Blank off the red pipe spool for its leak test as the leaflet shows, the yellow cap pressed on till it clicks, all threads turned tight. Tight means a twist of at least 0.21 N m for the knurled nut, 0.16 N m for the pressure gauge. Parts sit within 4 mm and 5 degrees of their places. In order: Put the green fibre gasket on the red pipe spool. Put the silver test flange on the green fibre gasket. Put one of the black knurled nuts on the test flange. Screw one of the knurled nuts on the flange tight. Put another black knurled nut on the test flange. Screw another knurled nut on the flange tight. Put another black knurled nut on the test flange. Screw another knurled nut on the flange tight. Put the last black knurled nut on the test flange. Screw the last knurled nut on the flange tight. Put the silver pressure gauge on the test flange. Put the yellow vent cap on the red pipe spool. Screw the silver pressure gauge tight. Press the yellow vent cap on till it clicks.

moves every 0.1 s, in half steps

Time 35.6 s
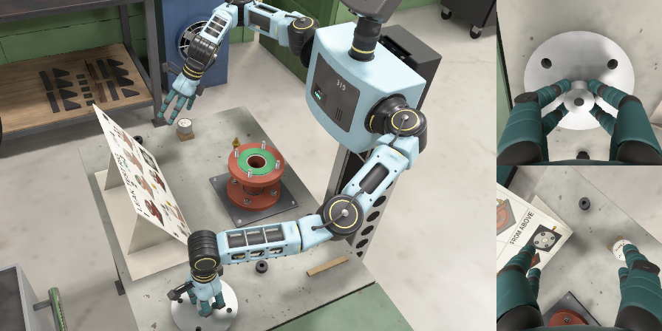C545 R459723538462592487534526590112t519434631i519566631m481566631r481434631e506675617 L491757396500600500443500582021t519518631i519481631m481480631r481519631e565694415

Li500520492m500522491r500478491
L504492502r500479491
L504482502i500516493
L503466501
L503446501
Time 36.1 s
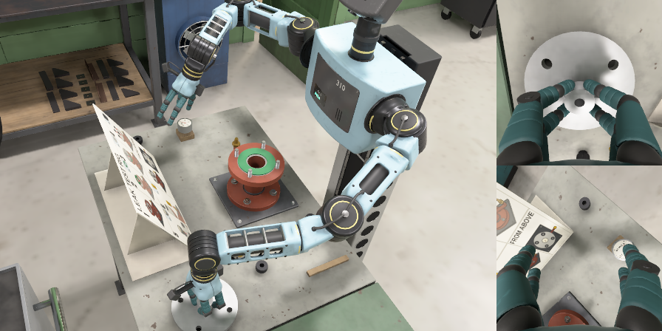C545 R459723538463592488534526591112t519434631i519566631m481566631r481434631e506675617 L491756396501600500443500582010t519513628i519487629m481482630r481519631e565694415

L503438501
L504436502
L504450502
L502466503
hold
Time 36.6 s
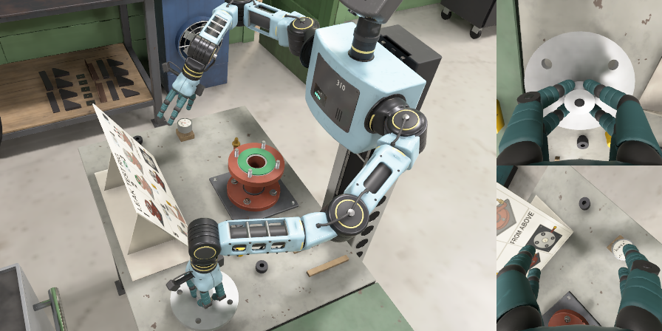C545 R459722538462592488534526591112t519434631i519566631m481566631r481434631e506675617 L491746396500600500443500582010t519513628i519487629m481482630r481519631e566690412

hold
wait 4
L505492504
hold
hold
hold
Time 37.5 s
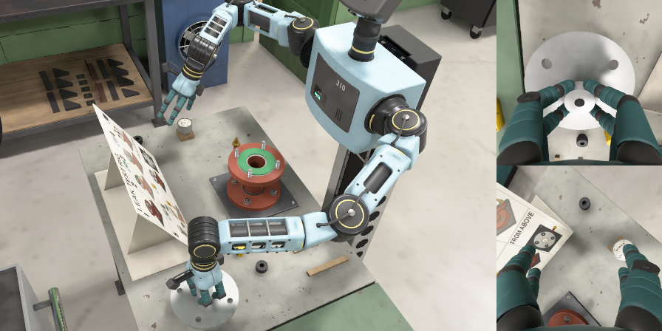C545 R459723538463592488534526591112t519434631i519566631m481566631r481434631e506675617 L491746396500600500443500582010t519513628i519487629m481482630r481519631e566690412

L508482514
L513466529500502500500
L521444553
L528428572500504500500
L531420589501504502500
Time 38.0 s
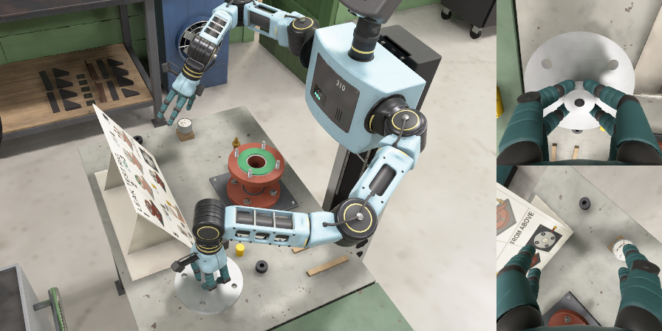C545 R459723538463592488534526591112t519434631i519566631m481566631r481434631e506675617 L494738404500600499444500583010t519512628i519487629m481482630r481519631e570690409

L536418600
L537420606502504499500
L538424608502506499500e505474490
L538428612502508499500e500454488
L539434614e494442490
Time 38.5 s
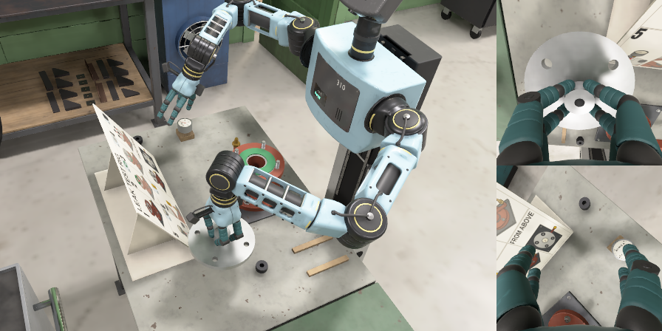C545 R459723538463592488534526591112t519434631i519566631m481566631r481434631e506675617 L500723425499600499447500585010t519512628i519487629m481482630r481519631e573687406

L542438615501506497500e490444495
L542442618502506499500e484444500
L543446619502508499500e478448506
L542450622502508499500e471446513
L542454622e465448519
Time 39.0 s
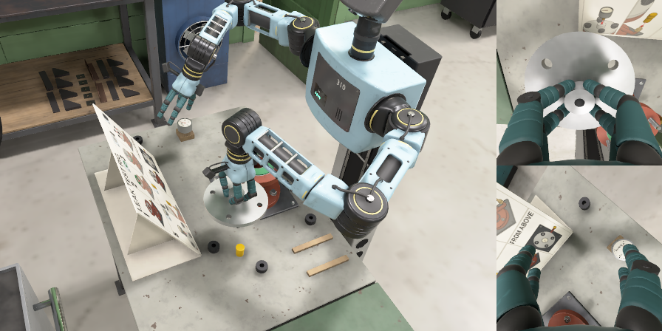C545 R459723538463592488534526591112t519434631i519566631m481566631r481434631e506675617 L508713449499600499451500587010t519512628i519487629m481482630r481519631e571676406

L543456624502506499500e459460525
L544462625502506499500e458460531
L544466625502506499500e455454537
L544474625502506499500
L544482625
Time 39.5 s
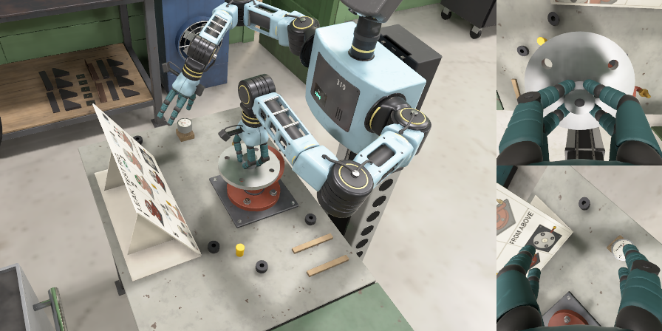C545 R459723538463592488534526590112t519434631i519566631m481566631r481434631e506675617 L517707474499600500454500589010t519512628i519487629m481482630r481519631e562667412

L545496623502504499500
L540512611502504499500
L531528582
L520536549
L511530522
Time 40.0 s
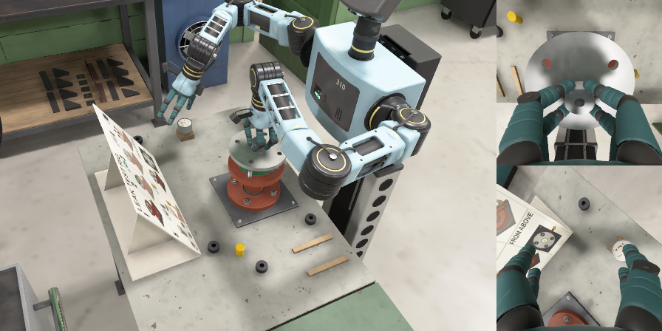C545 R459723538463592487534526590112t519434631i519566631m481566631r481434631e506675617 L522711492500600500456500590010t519512628i519487629m481482630r481519631e553666422

L506518506
hold
hold
hold
hold
hold
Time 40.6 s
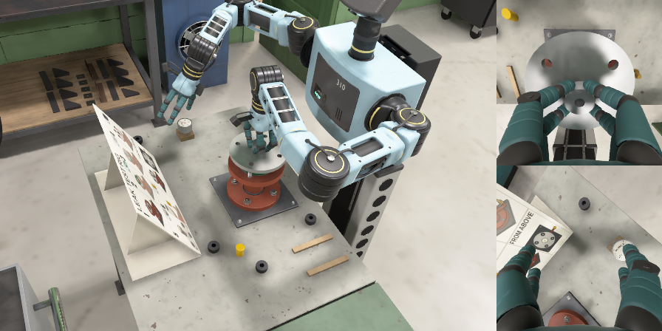C545 R459723538463592487534526590112t519434631i519566631m481566631r481434631e506675617 L523714493500600500456500590010t519512628i519487629m481482630r481519631e552668423

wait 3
L503494498
hold
hold
L502496496
L501498497502500499500
L498502497
L499506498
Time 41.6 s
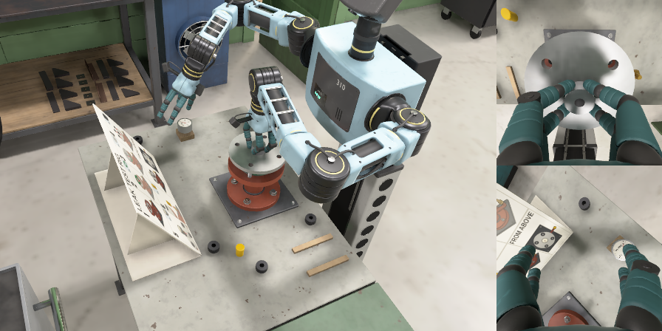C545 R459723538463592487534526590112t519434631i519566631m481566631r481434631e506675617 L522714492500600501456499590010t519512628i519487629m481482630r481519631e553668422

L502508499
L504508500
L504508500
L503508498
L503508498
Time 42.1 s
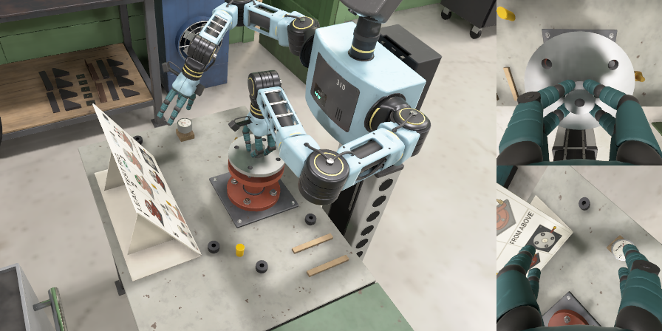C545 R459723538463592487534526590112t519434631i519566631m481566631r481434631e506675617 L522717492500600501456499590010t519512628i519487629m481482630r481519631e553669422

L503506498
L504506500
L504508500
L504508500
L503508498
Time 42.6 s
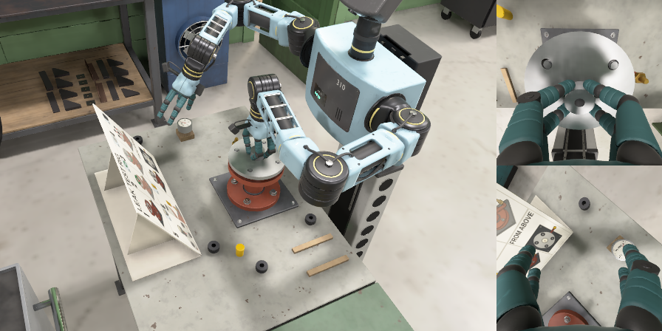C545 R459723538463592487534526590112t519434631i519566631m481566631r481434631e506675617 L522720492500600501456499590010t519512628i519487629m481482630r481519631e553671422

L502508499
L502508499
L503508501
L504508500
L504506500
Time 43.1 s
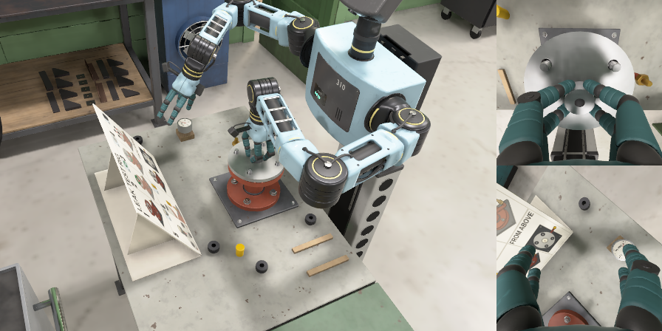C545 R459723538463592487534526590112t519434631i519566631m481566631r481434631e506675617 L522722492500600501456499590010t519512628i519487629m481482630r481519631e553672422

hold
hold
L503494498
hold
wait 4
R490510504500502500500t500509501i500492500m500491500r500509500 L504500500t499494498i500514494m500519492r500480492
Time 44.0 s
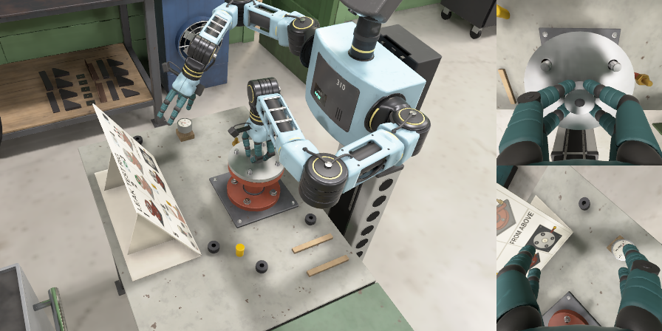C545 R459723538463592487534526590112t519434631i519566632m481566631r481434631e506675617 L522722492501600501456499590009t519512628i519487629m481482630r481519631e553672422

R475526508498506501500t500513501i500488500m500488500r500512500 L504496500t499500499i500506497m500511495r500488495
R452544513497514502500t500512500 L504476500t499509502i500494501m500499499r500500499
R434558519495520503500t500510499i500490499m500490499r500510499 L504450495t499513502i500487502m500492500r500507500
R422566522493524504500t500510499i500490499m500490499r500510499 L507422477500496507500t499513502i500486502m500491500r500507500
R417572525493528504500t500512500i500490500m500489500r500511500 L512416450500494516500i500488502m500492501r500507501
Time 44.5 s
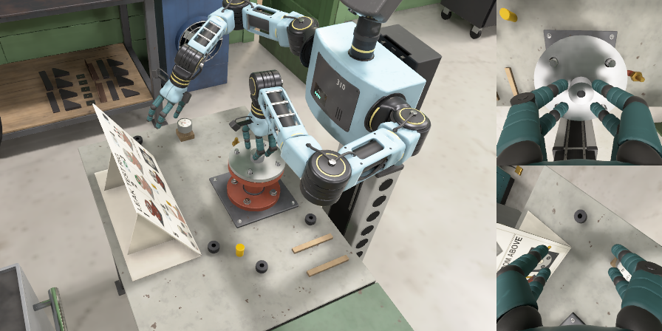C545 R447733541461591489543529585080t519453631i519549631m481549631r481451631e505678615 L522714491498600501455498590034t518526631i519476631m481475630r481525631e554669421

R419570524493526504500t500513500i500489500m500488500r500512500 L518440414504488533500t500503501i500495501m500496501r500503501
R425566520494524506500t500513500i500488500m500488500r500512500 L523474385504484545500i500499500r500501500
R441552515494518506500t500512500i500489500m500488500r500512500 L527508368503478543500t500499500m500501500
R458538512496512505500t500510500i500489500m500488500r500512500 L527532364501476532500m500501500r500499500
R476522507t500505500i500488500m500489500r500511500 L523548369498474515500
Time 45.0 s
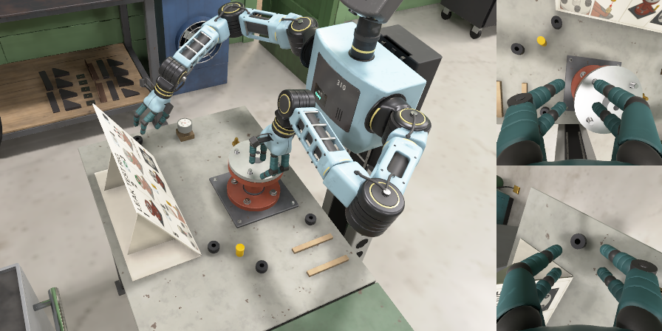C545 R434745545458590492554533577046t519471631i519534631m481533631r481467631e502682611 L526712467473596502447483583037t518527631i519473631m481473631r481527631e576669403

Rt500503500i500495500m500495500r500505500 L519558374497472502500
Ri500494500m500495500r500504500 L519568378494472494500
Rt500504499i500496499m500495499r500505499 L520576383492472495500
Rt500501500i500499500m500499500r500501500 L520584387491472501500
Ri500499500m500499500r500501500 L519590392488474507500
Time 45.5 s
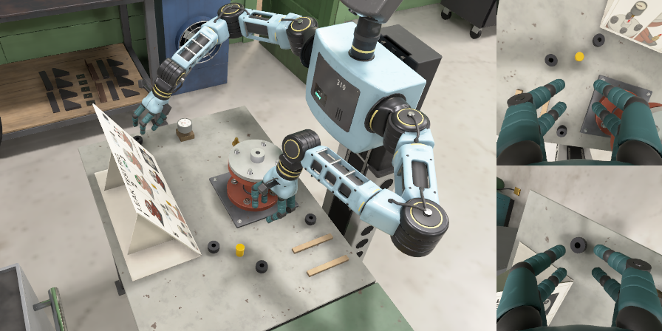C545 R433746546457590491554533577036t519474631i519527631m481526631r481474631e502683611 L529727443474596493432486572037t518526631i519473631m481473631r481527631e598675396

L519596401488476512500
L520598415489480516500
L521586435492486514500
L517566455495490510500
L512540474
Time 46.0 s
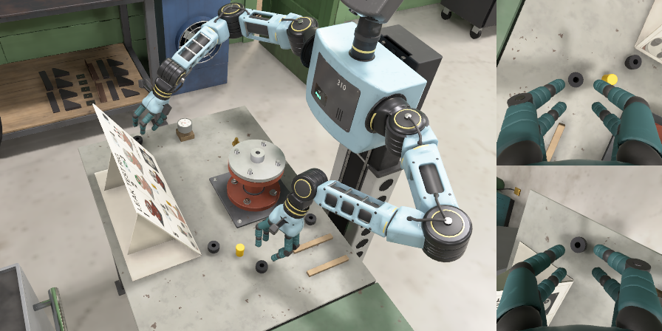C545 R433746546457590492554533577037t519474631i519527631m481526631r481473631e502683611 L532744427467593484425484564037t518526631i519473631m481473631r481526631e613679395

hold
hold
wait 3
L501498502
L499498503
hold
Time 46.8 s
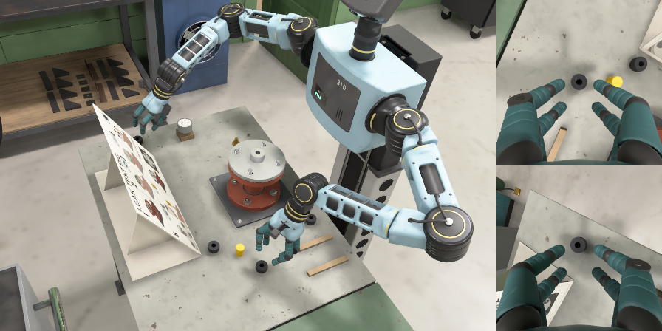C545 R433746546457590492554533577037t519474631i519527631m481526631r481473631e502683611 L532745427467593484424484564037t518526631i519473631m481473631r481526631e614679396

hold
hold
R490508499503500489500
R479516496506500475500
R468524494509500457500
R463528492512502446500
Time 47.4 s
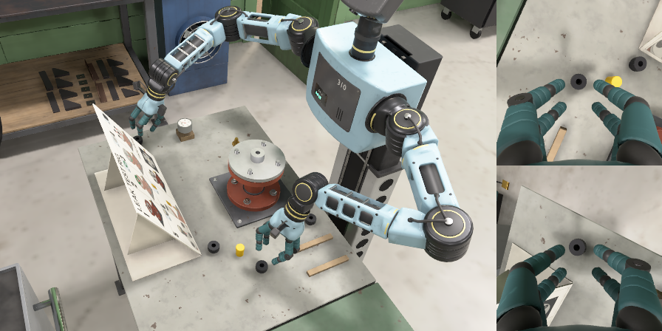C545 R431747546464593493557528578037t519474631i519527631m481526631r481473631e499684605 L532745427467593484424484563037t518526631i519473631m481473631r481526631e614679396

R464536491511500442500 L500500500
R470546490510500447500
R484550493506500464500
R495550496
R503534501
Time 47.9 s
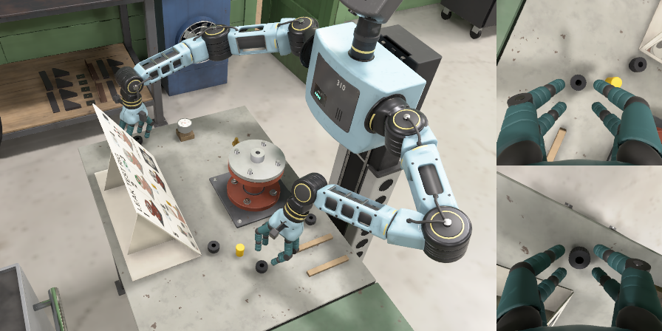C545 R425756544499600499562501578037t519474631i519527631m481526631r481473631e491688582 L532745427467593484424484564037t518526631i519473631m481473631r481526631e614679396

R504520502
hold
hold
hold
hold
Rt500505500i500495500m500495500r500505500
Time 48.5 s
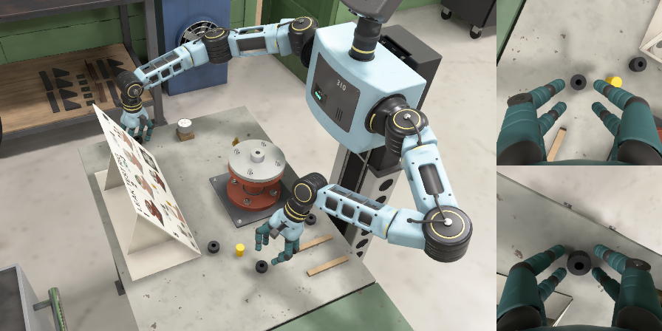C545 R425760544500600500562500578037t519474631i519527631m481526631r481473631e491689581 L532745427467593484424484563037t518526631i519473631m481473631r481526631e614679396

hold
Rt500505500i500494500m500495500r500505500
Rt500505500i500494500m500495500r500505500
Rt500505500i500494500m500495500r500505500
Rt500505500i500494500m500495500r500505500
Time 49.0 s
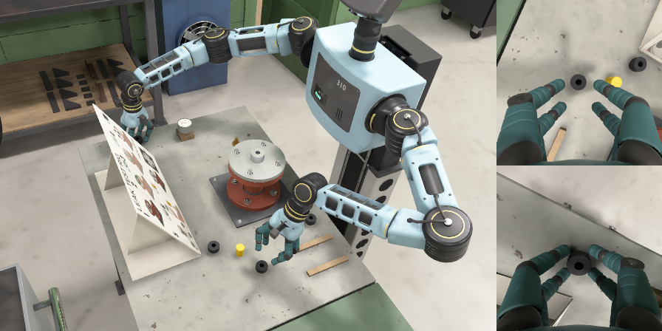C545 R425760544500600500562500578021t519481631i519519631m481519631r481480631e491689581 L532745427467593484424484563037t518526631i519473631m481473631r481526631e614679396

Rt500505500i500494500m500495500r500505500
Rt500505500i500494500m500495500r500505500
Rt500505500i500494500m500495500r500505500
Rt500505500i500494500m500495500r500505500
Rt500499500i500494500m500499500r500505500
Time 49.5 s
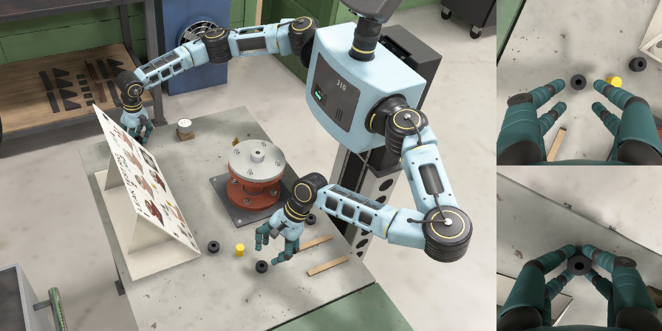C545 R425760544500600500562500578007t519488631i519511632m481513631r481487631e491689581 L532745427467593484424484563037t518526631i519473631m481473631r481526631e614679396

Rt500499500i500499500r500503500
Rt500505498i500493497m500492497r500506497
Rt500511496i500487494m500485494r500512494
Rm500486494
Ri500488494r500512495
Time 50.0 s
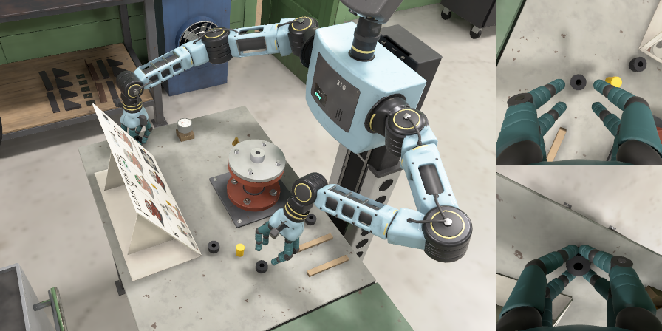C545 R425760544500600500562500578000t519492630i519507630m481510630r481489630e491689581 L532745427467593484424484563037t518526631i519473631m481473631r481526631e614679396

R503490501t499505498
R503480501
R503466501500500504500
R503454501498500513500
R504450502495500526500
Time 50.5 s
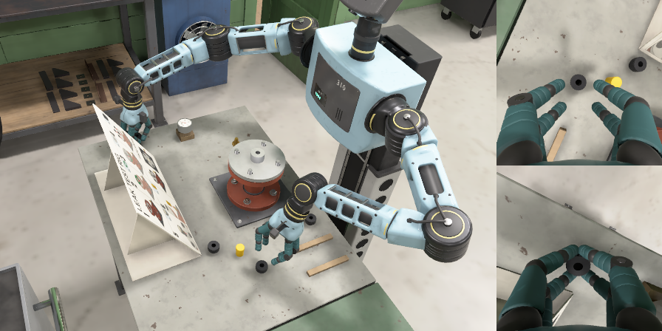C545 R425756544498600500562502578000t519493630i519506630m481508630r481490630e491687584 L532745427467593484424484564037t518526631i519473631m481473631r481526631e614679396

R507454503492500540500t499506497i500489494m500489495r500512494
R508462502488500550500t499507497i500487494m500487495r500514494
R510468501487500552500t499508496i500486492m500486493r500516492
R507470500489500547500i500486493
R506474499491498539500m500486493
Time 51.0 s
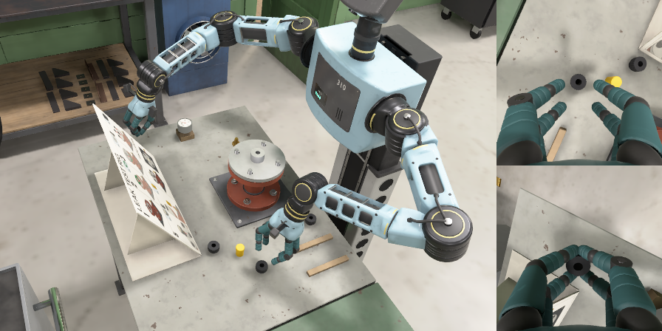C545 R425748544466594494558526577000t519493629i519505629m481507630r481491630e497685602 L532745427467593484424484563037t518526631i519473631m481473631r481526631e614679396

R504480500494498525500
R504488500497500514500
hold
hold
hold
hold
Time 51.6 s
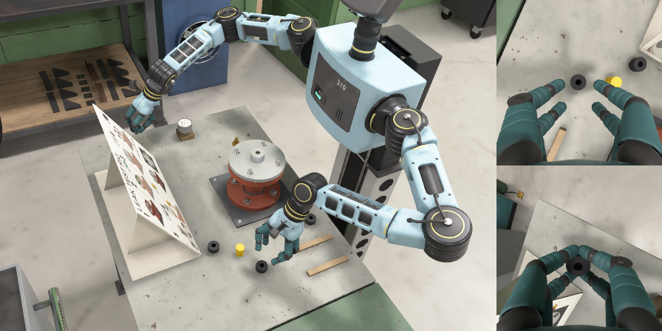C545 R425746544456589492554534577000t519493629i519505629m481507629r481491630e499684606 L532745427467593484424484564037t518526631i519473631m481473631r481526631e614679396

R520492495504490500500
R539484488512476500500
R566474478519456500500
R585468471528438499500e509480518
R598464468533422501500e510478520
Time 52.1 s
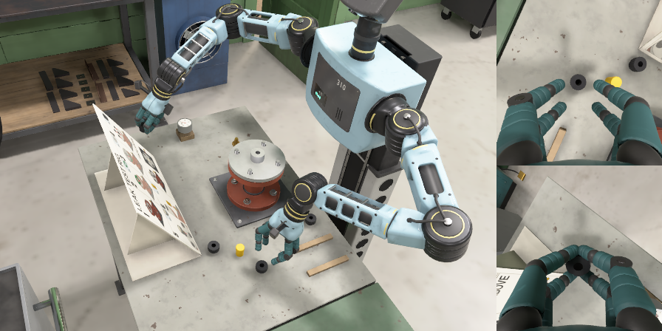C545 R433743541457590491538527588000t519493629i519505629m481507629r481491630e501682609 L532745427467593484424484564037t518526631i519473631m481473631r481526631e614679396

R601464466534410502500e509476518
R600464467536402506500
R598464468536398506500
R594466470537396508500
R590466471539394509500
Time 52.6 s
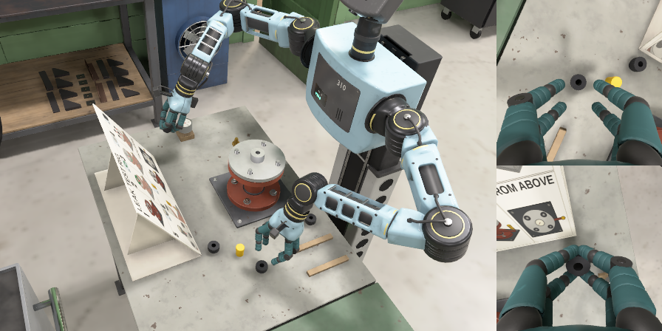C545 R455735534461591486467500594000t519493629i519505629m481507629r481491630e503678613 L532745427467593484424484563037t518526631i519473631m481473631r481526631e614679396

R587468470539392509500
R587468470538392512500
R585468471538392512500
R585468474536390513500
R584470472536390513500
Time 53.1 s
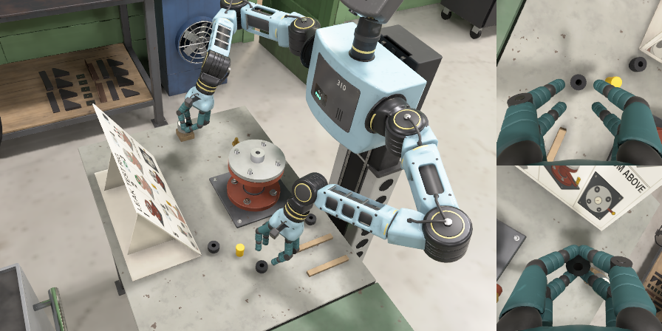C545 R472729527465592482413475542000t519493629i519505629m481507629r481491630e503676613 L532745427467593484424484563037t518526631i519473631m481473631r481526631e614679396

R582470473534390514500e490486487
R581470471536390509500e481480477
R581470471535390504500
R580470470537388499500
R582470469536388497500
